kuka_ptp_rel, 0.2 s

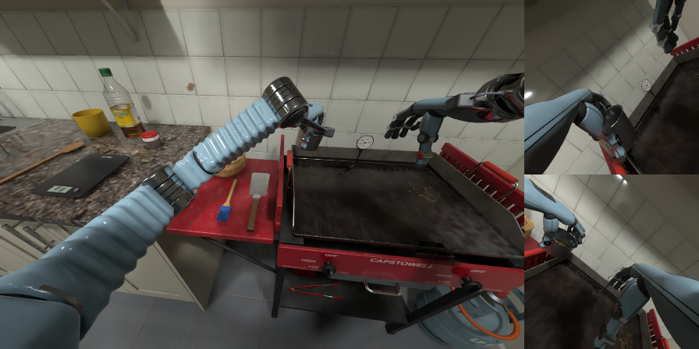R joints 50 73 -4 116 63 -91 38, 560 -289 1080, 0 0 -100, 100 0 0, 108, tips 16 23 126, 25 155 127, 7 155 127, -11 156 122, -28 156 103. L joints 76 25 -36 93 29 -76 36, 673 -83 1039, 21 -4 -98, -89 41 -21, 78, tips 16 -42 129, 25 -137 128, 6 -137 128, -11 -131 122, -27 -134 106. Torso joints 320. Camera 155 9 1288, 78 9 -63, 11 -99 0

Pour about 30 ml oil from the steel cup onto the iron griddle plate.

L: PTP_REL {A1 3.11, A2 -5.68, A3 -5.60, A4 -8.57, A5 -5.29, A6 3.29, A7 -1.95}
L: GRIP(62.5)
